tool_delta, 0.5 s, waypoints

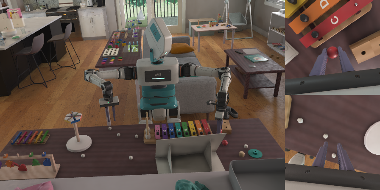R -284 941 1524, 0 100 0, -98 0 -18, 29. L 451 1021 1424, 0 100 -1, 46 1 89, 33. Base. Camera 1830, -3 45 89, 100 7 0

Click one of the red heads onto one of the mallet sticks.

R500500500 L643460419499500500467
